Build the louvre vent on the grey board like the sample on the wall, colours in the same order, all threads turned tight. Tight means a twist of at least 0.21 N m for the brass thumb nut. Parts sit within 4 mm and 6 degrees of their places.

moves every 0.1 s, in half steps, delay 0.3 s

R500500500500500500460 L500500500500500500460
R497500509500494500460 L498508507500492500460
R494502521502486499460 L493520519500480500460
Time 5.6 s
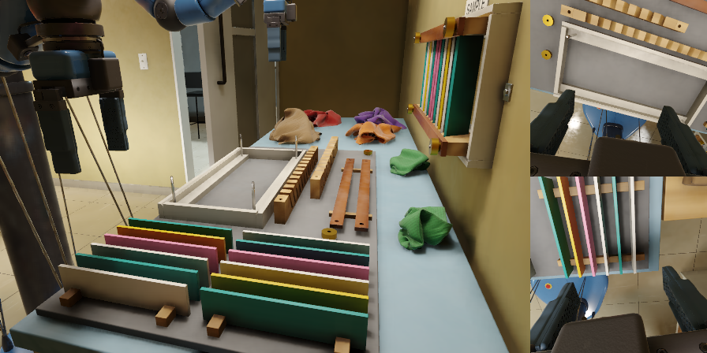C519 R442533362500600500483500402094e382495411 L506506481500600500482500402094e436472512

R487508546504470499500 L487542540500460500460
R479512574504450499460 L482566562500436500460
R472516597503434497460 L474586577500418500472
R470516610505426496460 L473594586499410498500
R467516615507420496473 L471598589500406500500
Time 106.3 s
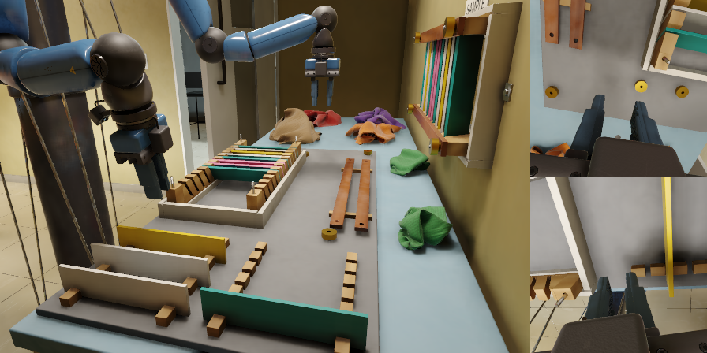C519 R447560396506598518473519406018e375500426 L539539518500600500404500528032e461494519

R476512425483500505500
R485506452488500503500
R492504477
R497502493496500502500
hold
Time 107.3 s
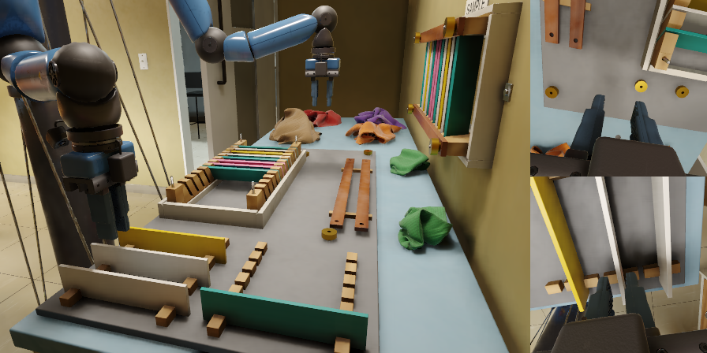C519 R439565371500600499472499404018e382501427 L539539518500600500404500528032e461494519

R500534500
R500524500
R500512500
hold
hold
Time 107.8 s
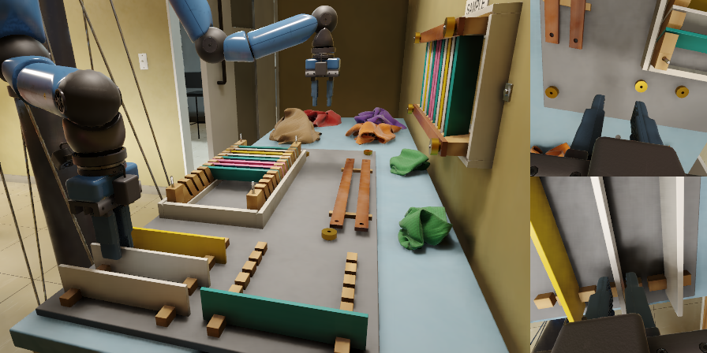C519 R439573371500600500472500404018e383501426 L539539518500600500404500528032e461494519

R500498500502500499482
hold
R500500500500500500500
hold
hold
hold
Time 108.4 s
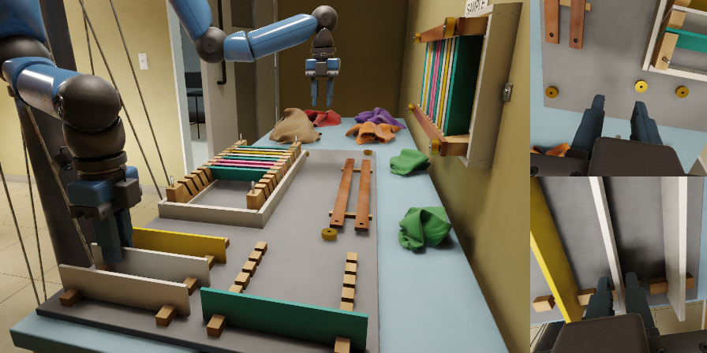C519 R439574371500600500472500404011e383501426 L539539518500600500404500528032e461494519

R498498501
R498486501
R500468500
R501440502
R503418507502500499500
R511418530508500499500
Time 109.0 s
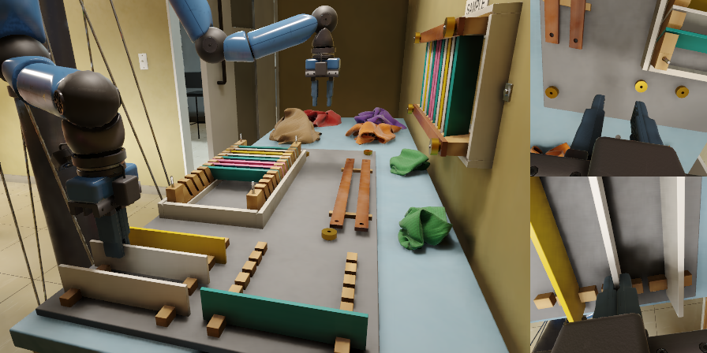C519 R439572371500600500472500404005e383501426 L539539518500600500404500528032e461494519

R518432556512500497500
R524458579517500495500
R529480596522500495500
R534492603524500494500
R534496603525500491500
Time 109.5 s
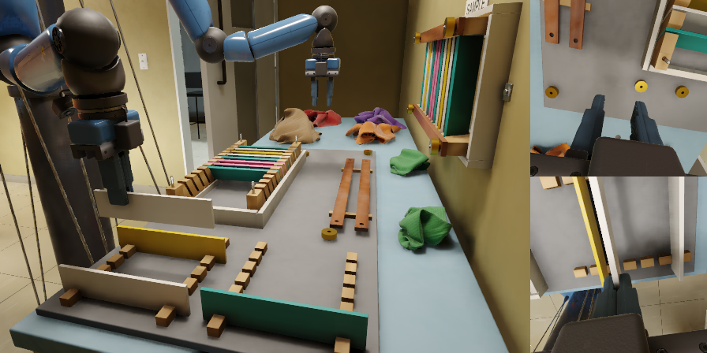C519 R442553379502600506472506404005e381500427 L539539518500600500404500528032e461494519

R532496604525500491500
R532496604525500493500
R534496603525500493500
R534496603525500493500
R532496604525500493500
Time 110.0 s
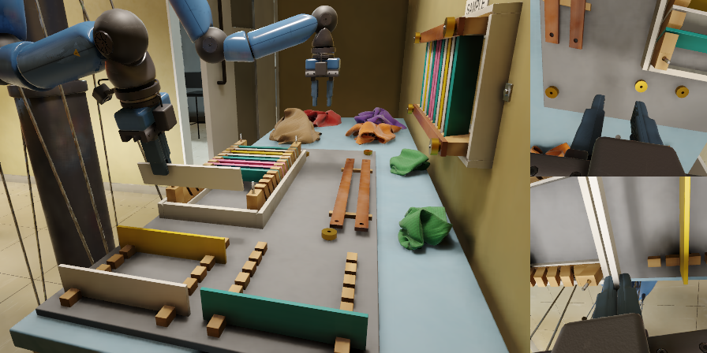C519 R451551407508596526474527408005e374500425 L539539518500600500404500528032e461494519

R532500602523502492500
R530514594519502494500
R527528582515500495500
R519532557510500498500
R509528531
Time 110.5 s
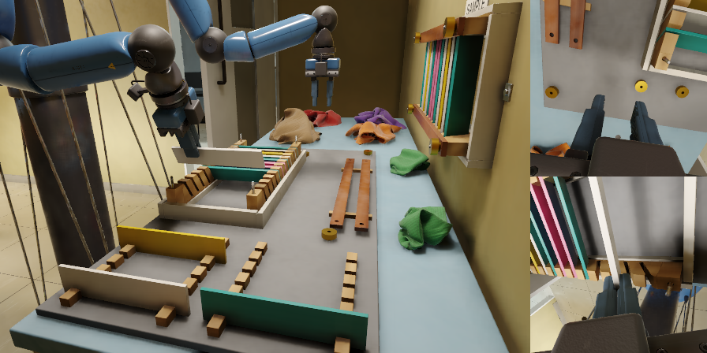C519 R459551432513589544475546415005e373500419 L539539518500600500404500528032e461494519

R504516514
hold
hold
hold
R503510507
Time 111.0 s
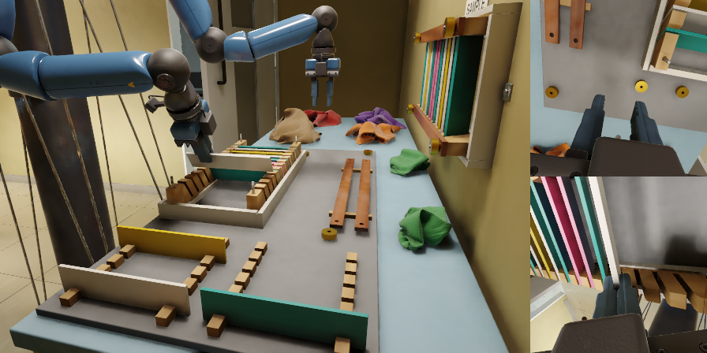C519 R463557446514585551476553418005e375500416 L539539518500600500404500528032e461494519

R506522515499500498500
R507536521
R507544525
R506538524
R505530517
R504522514
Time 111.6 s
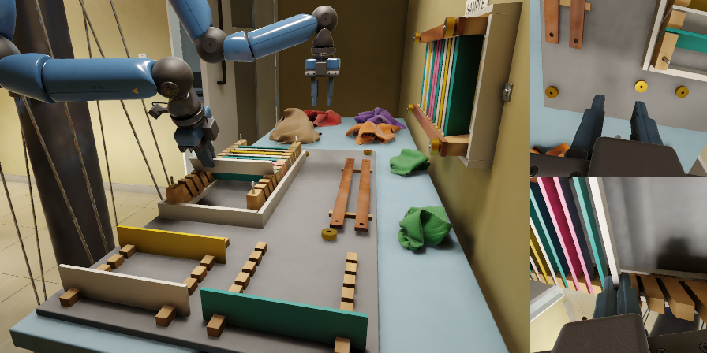C519 R464562448515585550476553418005e377501415 L539539518500600500404500528032e461494519

R502516510500500500513
R500508504
hold
hold
R500500500
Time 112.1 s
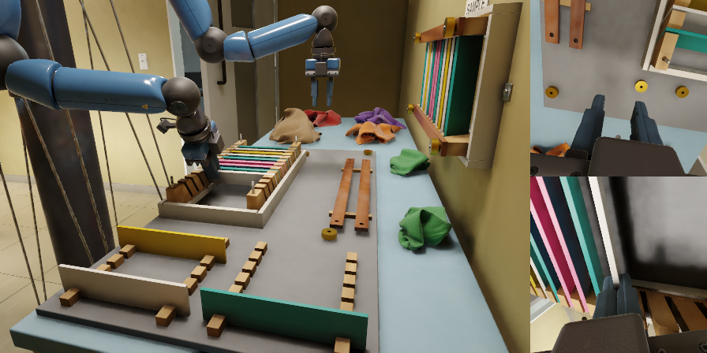C519 R466570453515585550476553418005e380501414 L539539518500600500404500528032e461494519

hold
R500498500
R497486493502500499500
R494470481504500498500
R489446465502500499500
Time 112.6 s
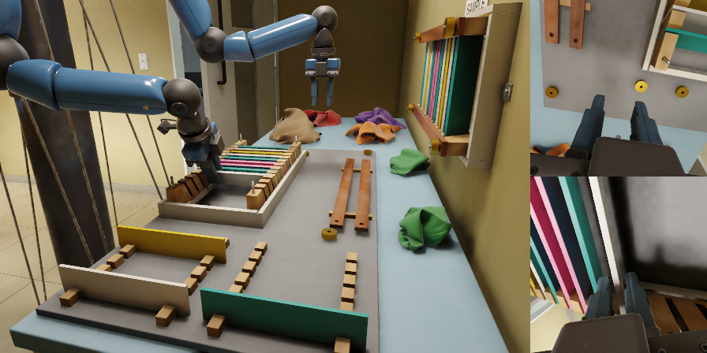C519 R466570453515585550476553418018e380501414 L539539518500600500404500528032e461494519

R485430450498500501500
R478436431493500503500
R474454415486500504500
R469484404479500507500
R466510397473500508500
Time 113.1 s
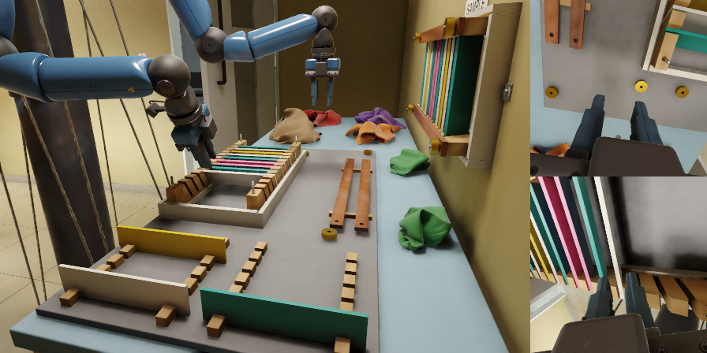C519 R463558444515585551476553418018e375500416 L539539518500600500404500528032e461494519

R464522393469500509500
R464526393467500510500
R464528393469500509500
R462528394469500509500
R463526396470500511500
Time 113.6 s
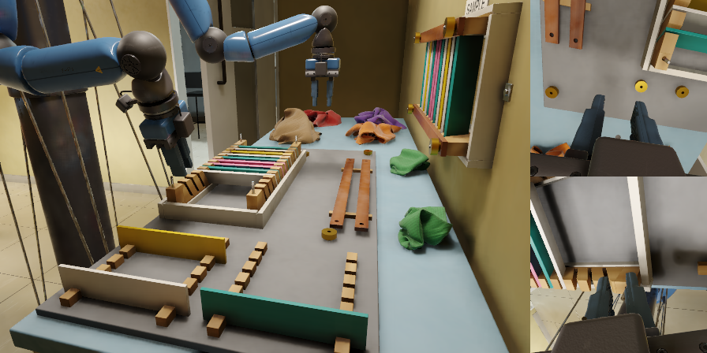C519 R454557417510595531474532409018e372499422 L539539518500600500404500528032e461494519

R466524403470500511500
R476518425476500506500
R485512450485500505500
R491504475
R497500493496500502500
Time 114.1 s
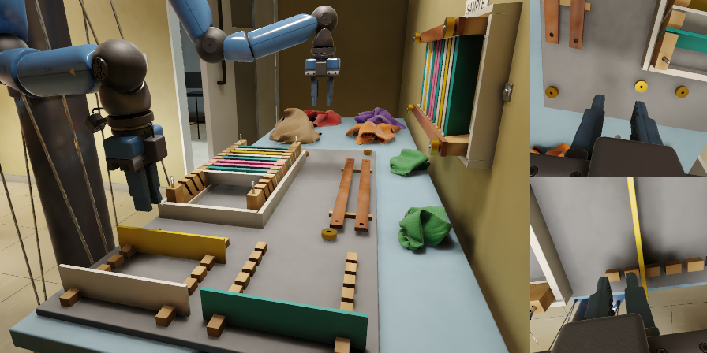C519 R445563390501600505472505404018e374500426 L539539518500600500404500528032e461494519

hold
hold
R500510500
R500522500
R502532499
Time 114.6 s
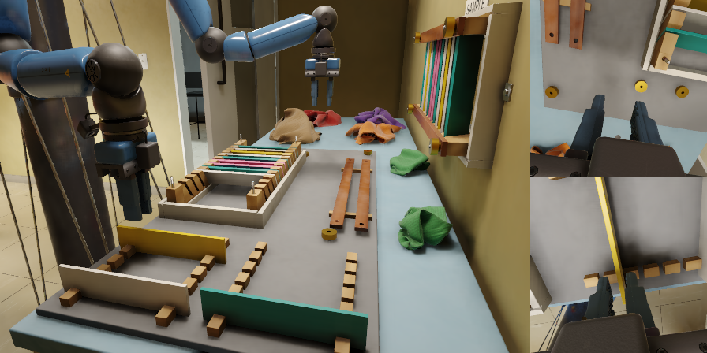C519 R443564385500600500472500404018e375500427 L539539518500600500404500528032e461494519

R500538500
R500534500
R500524500
R500512500
hold
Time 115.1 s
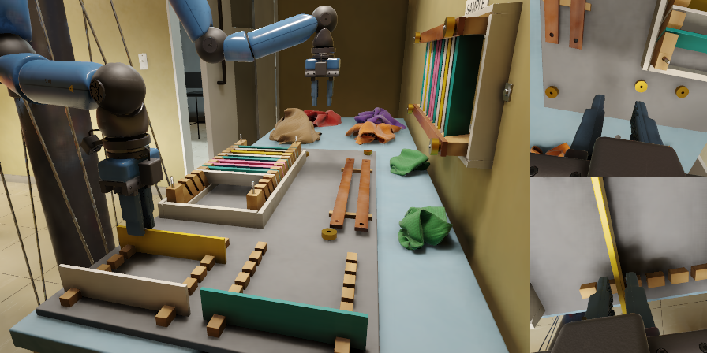C519 R443572385500600500472500404018e376500426 L539539518500600500404500528032e461494519

hold
R498500501499498498482
hold
R500500500500500500500
hold
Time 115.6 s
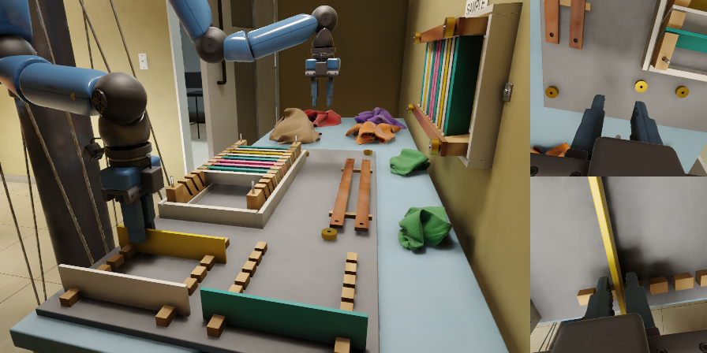C519 R444574385500600500472500404018e377500426 L539539518500600500404500528032e461494519

hold
hold
R500496500
R500484500
R500468500
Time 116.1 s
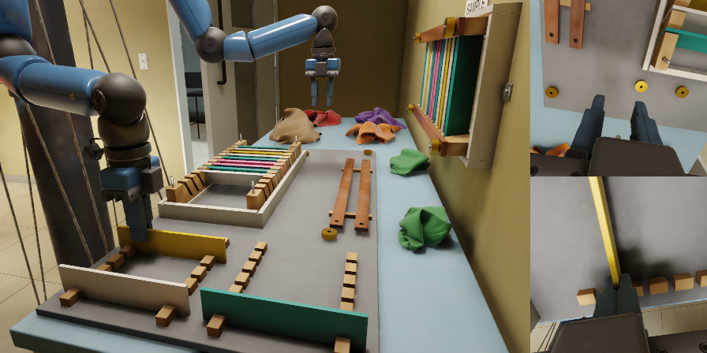C519 R443575385500600500473500404005e376500426 L539539518500600500404500528032e461494519

R501442502
R501420508502500499500
R509418531510500498500
R519430557520500496500
R526454580527500492500
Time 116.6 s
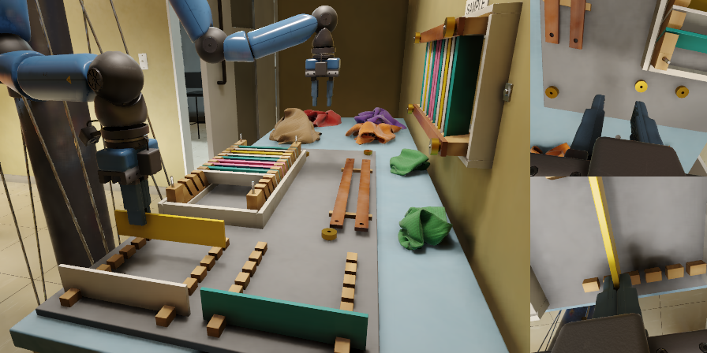C519 R444565386501600500473500404005e375500427 L539539518500600500404500528032e461494519

R533478595531500491500
R534490603534500492500
R535494605535500491500
R534496603535500489500
R533498601535500489500
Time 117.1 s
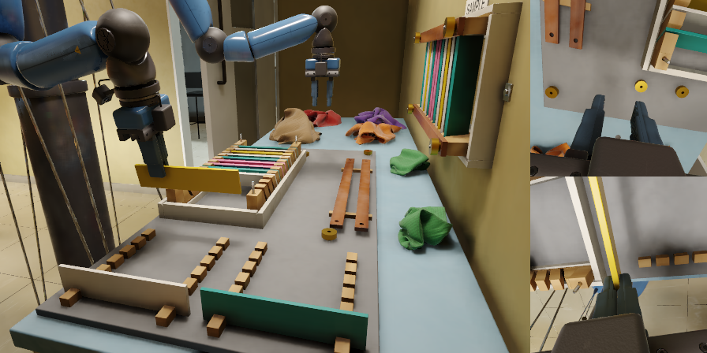C519 R450551405506598520473521406005e373499425 L539539518500600500404500528032e461494519

R531512596529500492500
R528526584524500494500
R519530559514502496500
R512526532505502498500
R504516514
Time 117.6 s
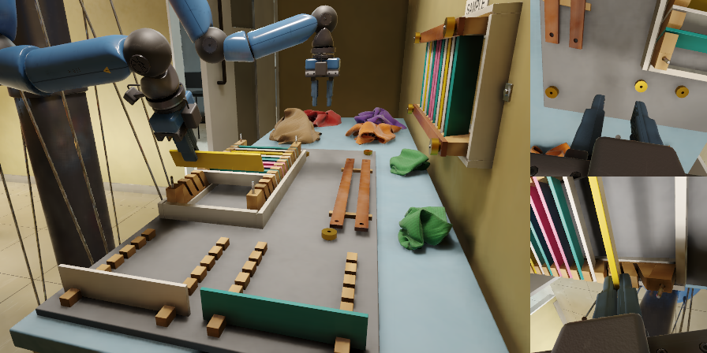C519 R459553432513587547476549416005e373500421 L539539518500600500404500528032e461494519

hold
hold
hold
R502510505
R506524513
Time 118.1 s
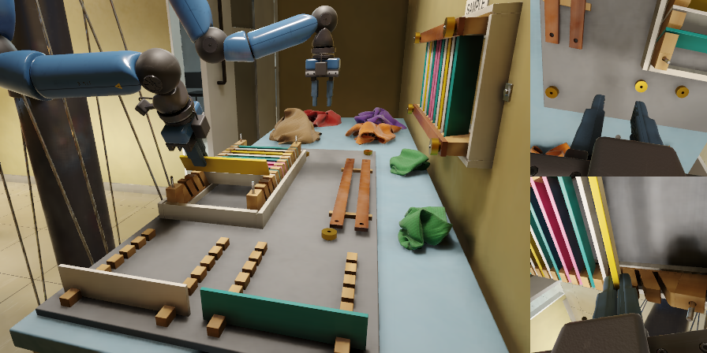C519 R461557438515585551476553418005e373500418 L539539518500600500404500528032e461494519

R508536523
R508544527
R506540524499500498500
R504530518
R504522514
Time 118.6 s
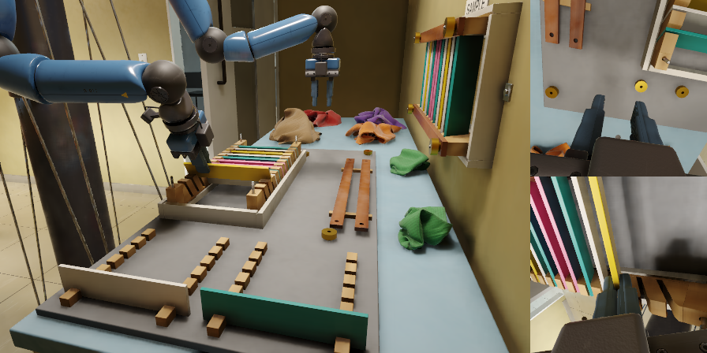C519 R462563442515585551476553418005e375500417 L539539518500600500404500528032e461494519

R502516510500500500513
R500508504
hold
R500500500
hold
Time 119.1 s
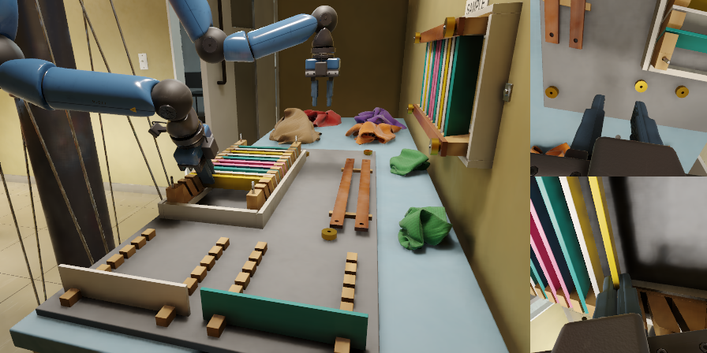C519 R463571446515585551477553418005e377501416 L539539518500600500404500528032e461494519

hold
R499498498
R498486490
R494470481502500499500
R490446467
R485430452
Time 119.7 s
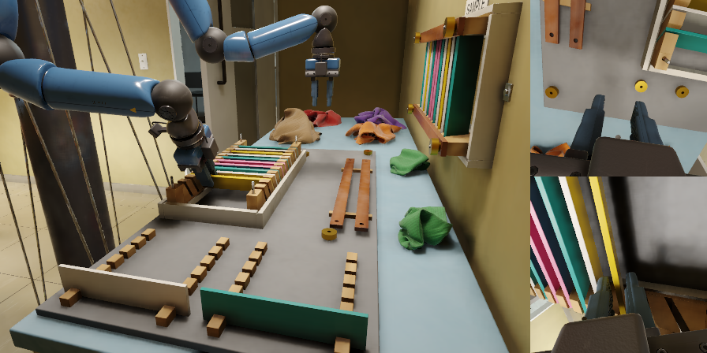C519 R463570446515585551477553418018e377501416 L539539518500600500404500528032e461494519

R479434433496500502500
R475450417491500504500
R472476405485500505500
R467500399481500506500
R466514397479500507500
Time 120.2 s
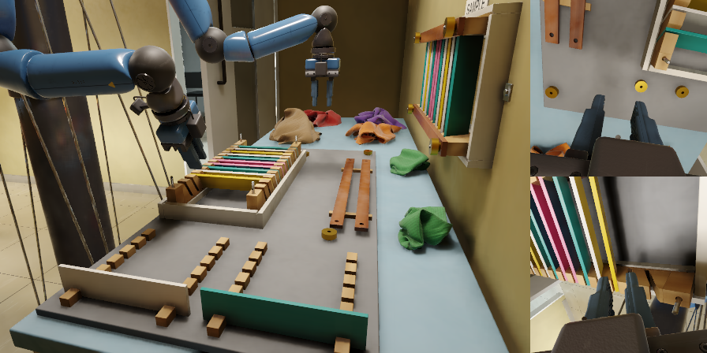C519 R459555432515585550476552418018e373500420 L539539518500600500404500528032e461494519

R467518394477500508500
R467520394477500508500
R467520394477500508500
R465520395477498508500
R466520393477498508500
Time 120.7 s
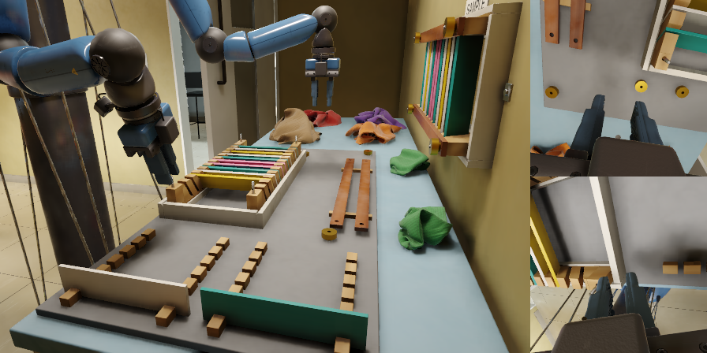C519 R451556404511594534474535410018e375500426 L539539518500600500404500528032e461494519

R466520393476500506500
R466518393476500506500
R468516396477500508500
R469516404479500507500
R476512425483500505500
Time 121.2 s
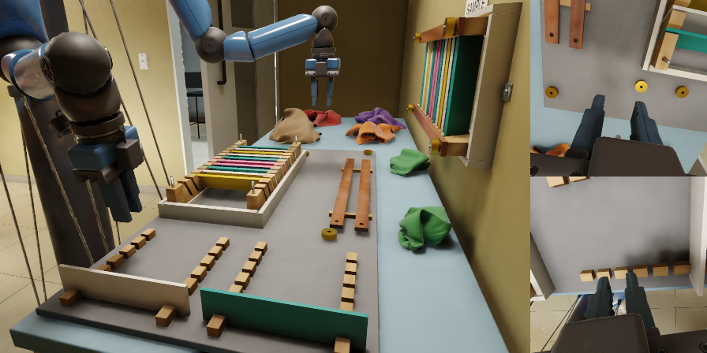C519 R441561376505599514473515405018e383501426 L539539518500600500404500528032e461494519

R485508450489500505500
R494504476
R499500492496500502500
hold
hold
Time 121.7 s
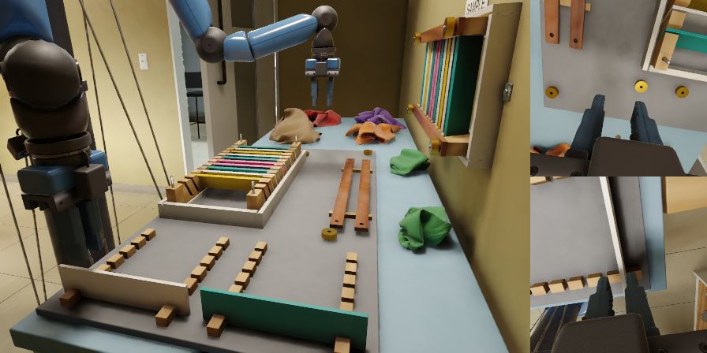C519 R435564357500600501472501404018e389502422 L539539518500600500404500528032e461494519

R500510500
R500522500502500499500
R500532500
R500538500
R498534501
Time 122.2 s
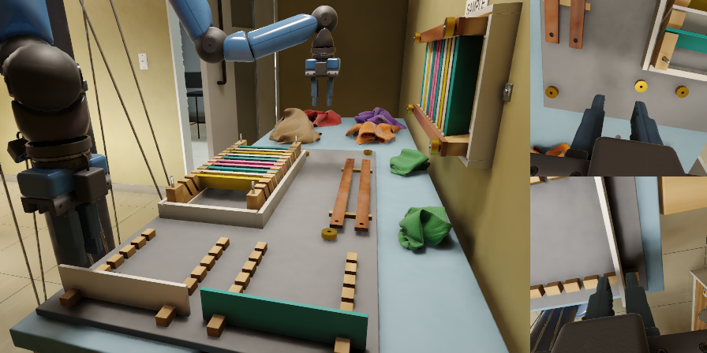C519 R435566356500600500472500404018e390502421 L539539518500600500404500528032e461494519

R498524501
R500512500
hold
hold
R500498500499500498482
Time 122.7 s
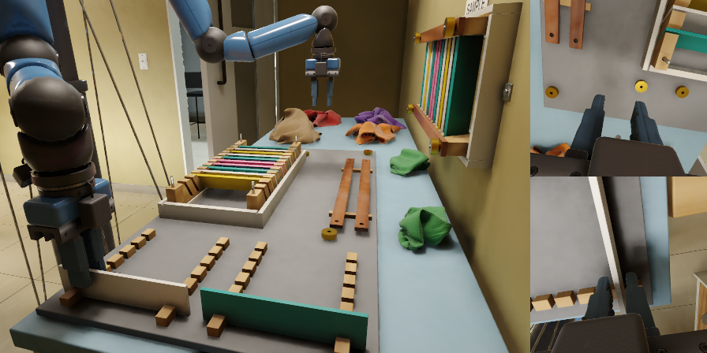C519 R435575356500600501472501404018e390502420 L539539518500600500404500528032e461494519

hold
R500500500500500500500
hold
hold
hold
R500498500
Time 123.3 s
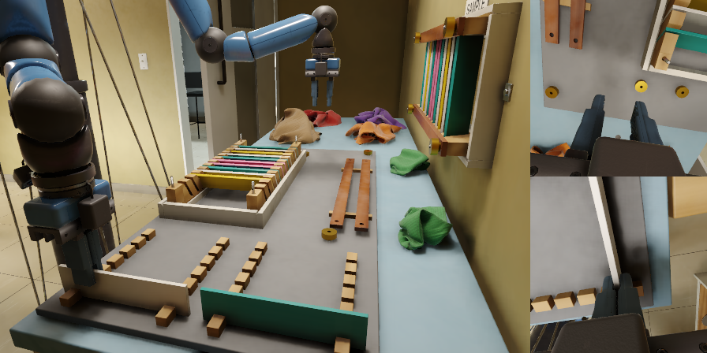C519 R435575356501600500472500404006e390502421 L539539518500600500404500528032e461494519

R500484500
R500466500
R499440503
R501420508502500499500
R510428533508500499500
R519450559514500498500
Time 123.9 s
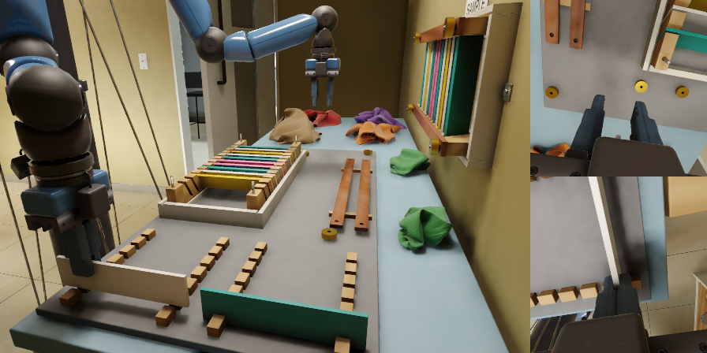C519 R435569356500600500472500404005e390502421 L539539518500600500404500528032e461494519

R526470585520500496500
R532484597523500492500
R534488603523500492500
R533486606525500493500
R534486607525500493500
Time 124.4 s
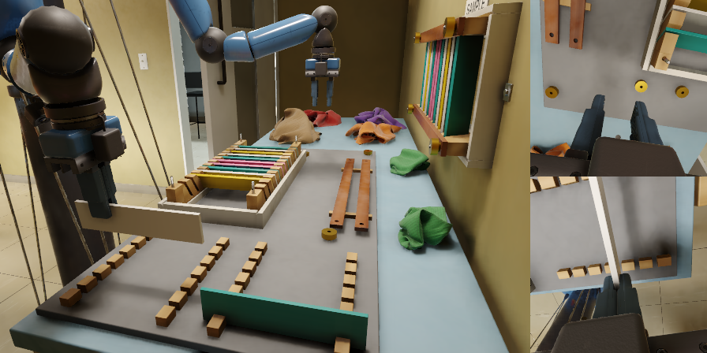C519 R440555370503599511472511405005e387502424 L539539518500600500404500528032e461494519

R535486605525500491500
R535486605525500491500
R535486605525500493500
R533488606525500493500
R532492604525500491500
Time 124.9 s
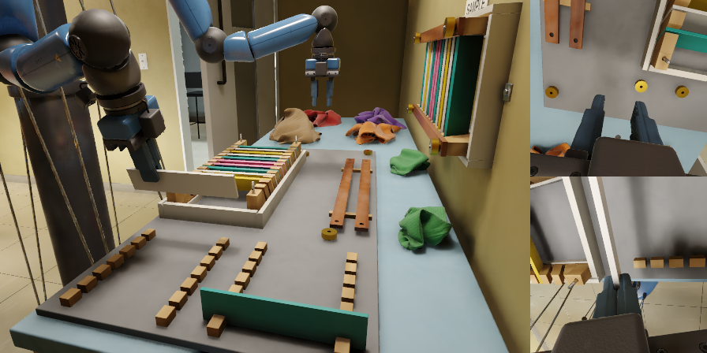C519 R449551399509594532474533409005e379500427 L539539518500600500404500528032e461494519

R529514590519500494500
R523536573512502497500
R516542547507502497500
R509534525
R502518510
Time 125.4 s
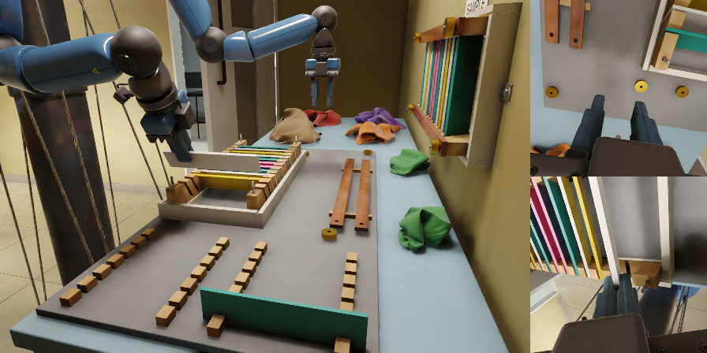C519 R457551426514586549476551417005e374500423 L539539518500600500404500528032e461494519

hold
R501500502
hold
R500502500
R502510505
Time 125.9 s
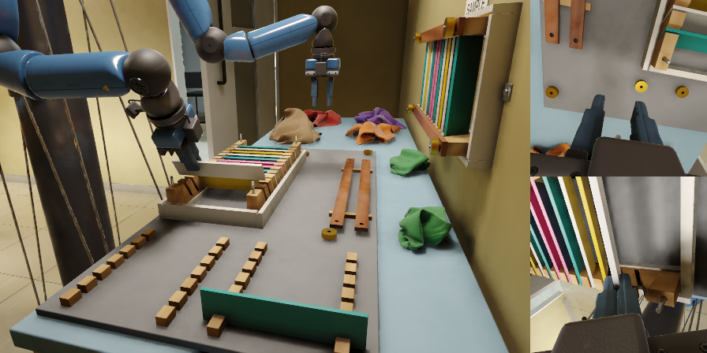C519 R459557431515585551477553419005e373500421 L539539518500600500404500528032e461494519

R506522513498500501500
R508534523
R508542527
R506540524
R504530518
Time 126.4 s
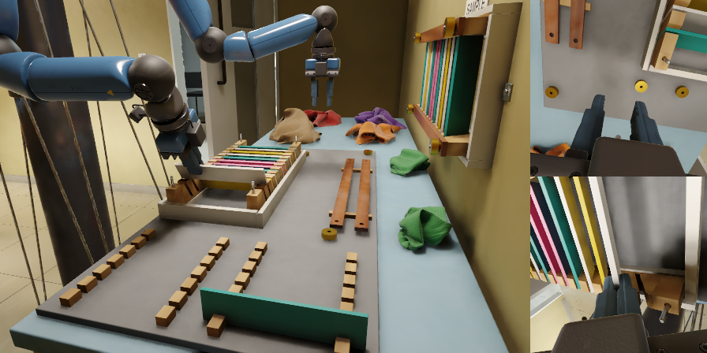C519 R460561433515585551476553418005e374500420 L539539518500600500404500528032e461494519

R504522514
R502516510499500498513
R500508504
hold
R500500500
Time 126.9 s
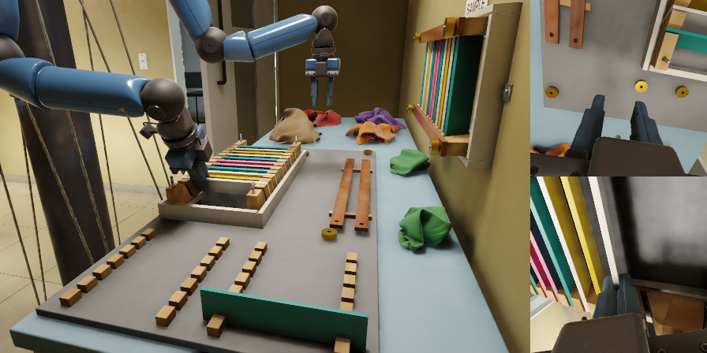C519 R462570438515585550476552418005e376500418 L539539518500600500404500528032e461494519

hold
hold
R499498498
R499486492502500499500
R495472483504500500500
R490448467
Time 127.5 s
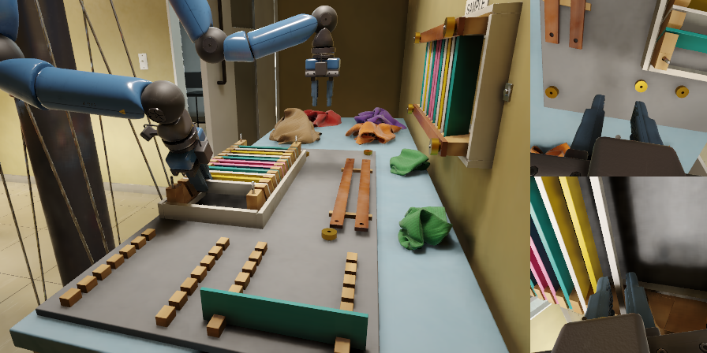C519 R462571439515585550477552418018e376500418 L539539518500600500404500528032e461494519

R490430452500500500500
R495434434496500500500
R504448420491500504500
R517474410487500506500
R529498402483500505500
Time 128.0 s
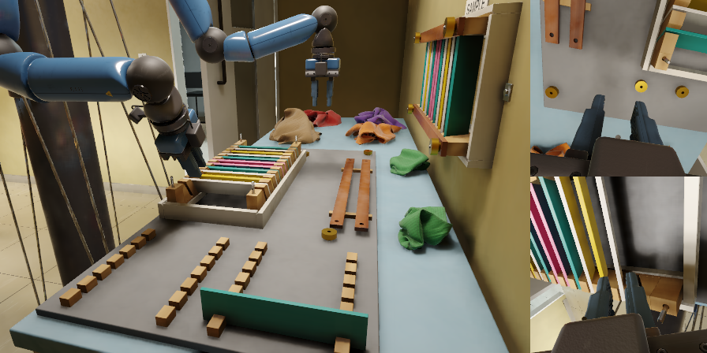C519 R460558430516584551477554419018e374500421 L539539518500600500404500528032e461494519

R534510398481500506500
R534516398481500506500
R534518398481500506500
R534516398481500506500
R535516400481500506500
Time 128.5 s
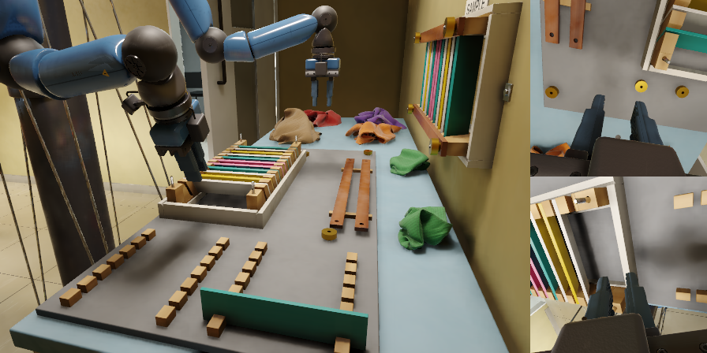C519 R466554404512591539475541412018e387502419 L539539518500600500404500528032e461494519

R536516399478500505500
R536516399478500505500
R534514398481500506500
R535514400481500506500
R535514400480500504500
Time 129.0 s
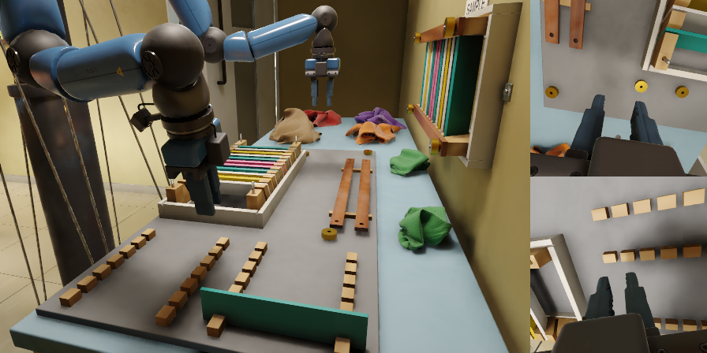C519 R475559379507597524473526407018e404501409 L539539518500600500404500528032e461494519

R534514402480500504500
R531512410483500505500
R523508433486500504500
R516506456490500502500
R506504480494500501500
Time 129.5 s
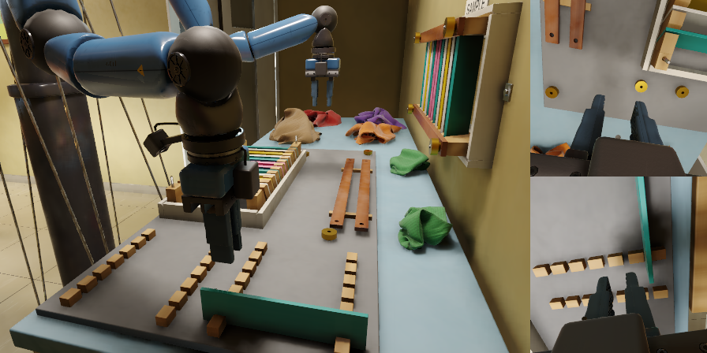C519 R485563349501600506472506404018e420496395 L539539518500600500404500528032e461494519

hold
hold
hold
R500510500
R502522499
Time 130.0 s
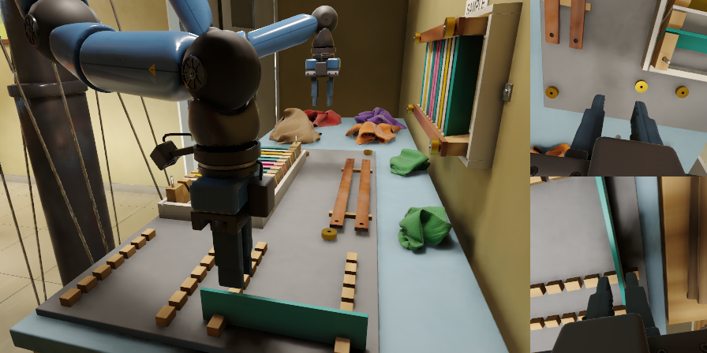C519 R488565340500600500472500404018e426492390 L539539518500600500404500528032e461494519

R500532500
R500536500
R500532500
R500522500
R498512501
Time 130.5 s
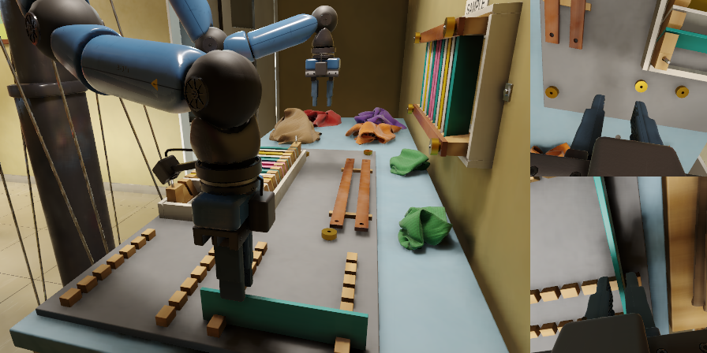C519 R488570341500600500472500404018e427491389 L539539518500600500404500528032e461494519

hold
R500500500
R500500500500500500482
hold
R500498500
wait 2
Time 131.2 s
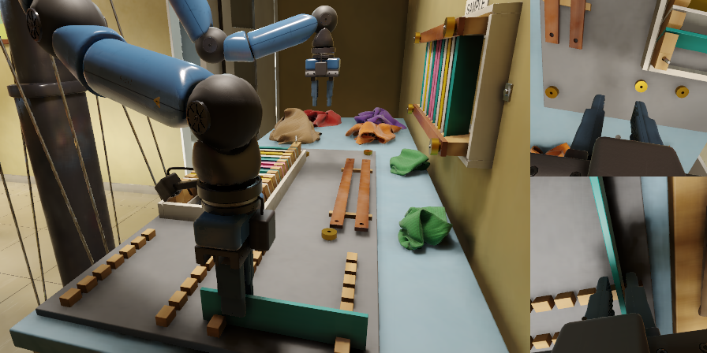C519 R488575340500600500472500404018e428490388 L539539518500600500404500528032e461494519

hold
R500498500
R500486500
R500472500
R500460504
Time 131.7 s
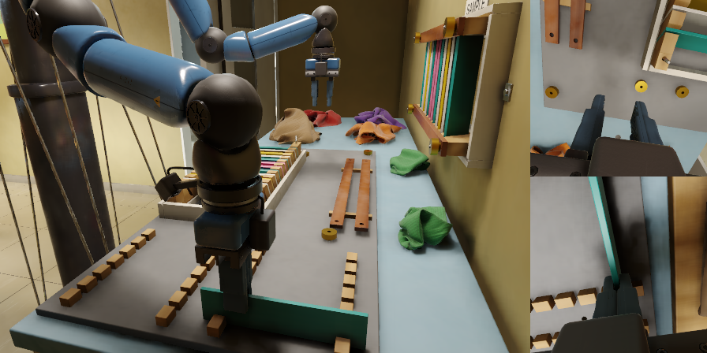C519 R488574340500600500472500404005e428490388 L539539518500600500404500528032e461494519

R501452513
R508452538502500499500
R509458566504500498500
R494464581510500498500
R474470590515500495500
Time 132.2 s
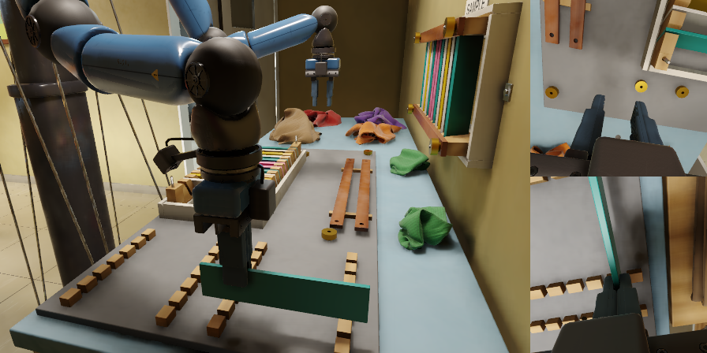C519 R488565342500600500472500404005e426492390 L539539518500600500404500528032e461494519

R458472593519500494500
R448474590522500495500
R445476589524500494500
R445476589524500494500
R448474591524500494500
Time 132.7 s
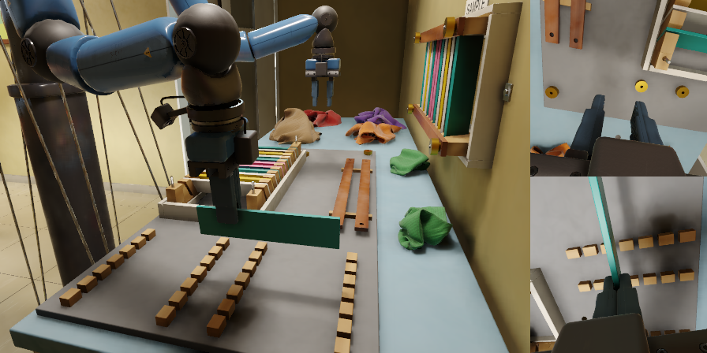C519 R483556366504599511472512405005e415498402 L540539518500600500404500528032e461494519

R448474591525498493500
R448474591524500494500
R447474589524500494500
R447474589524500494500
R451478587524500494500
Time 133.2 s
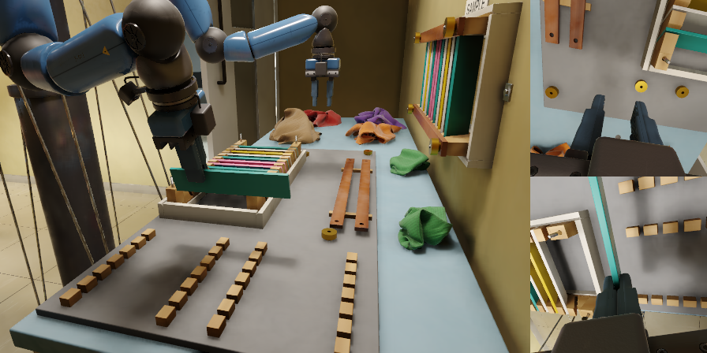C519 R468548390510594532474534409005e397502413 L539539518500600500404500528032e461494519

R463498580520500496500
R479522571514500496500
R496546556
R506560543
R509552531
